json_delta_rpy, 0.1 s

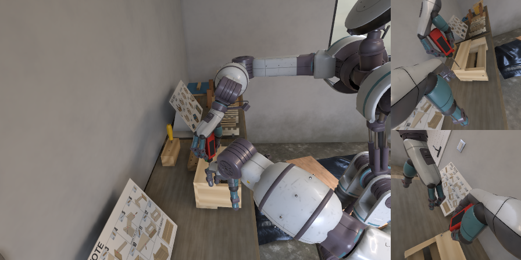R 625 141 1140, 2 2 -100, 76 65 3, 36, tips 13 27 152, 29 80 154, 5 86 155. L 568 296 1085, 0 0 -100, -53 85 0, 115, tips 21 10 153, 30 -125 154, 6 -125 155. Base. Camera 536 945 1704, 14 -86 -49, -99 -11 -9

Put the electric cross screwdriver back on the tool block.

{"right": {"grip": 0.17}}
